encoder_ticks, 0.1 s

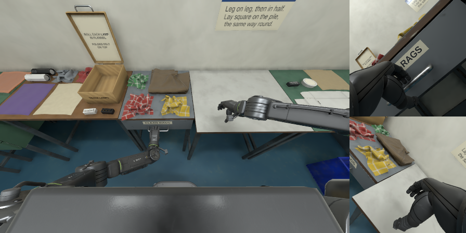R joints 96 71 -121 127 37 -46 68, 462 -247 921, 3 1 -100, 98 21 3, 64, tips 12 1 105, 17 77 105, 3 77 105, -11 78 102, -23 76 91. L joints 21 22 -80 65 -70 -59 129, 493 114 668, 67 0 -74, -74 0 -67, 39, tips 12 -14 104, 18 -65 105, 3 -65 105, -10 -66 102, -23 -67 92. Torso joints 749. Base. Head 0 56. Camera 124 -1 1407, 56 0 -83, 0 -100 0
3138,2856,674,3488,2472,1521,2816,64,12,1,105,17,77,105,3,77,105,-11,78,102,-23,76,91,2282,2302,1139,2792,1252,1373,3511,39,12,-14,104,18,-65,105,3,-65,105,-10,-66,102,-23,-67,92,749,0,0,2048,2046,2686

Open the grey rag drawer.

3138,2856,674,3488,2473,1521,2816,64,13,1,104,17,78,105,3,78,105,-11,77,102,-23,79,90,2283,2299,1140,2786,1253,1375,3512,39,12,-14,104,17,-65,105,3,-65,105,-10,-65,102,-23,-67,92,749,0,0,2048,2044,2685
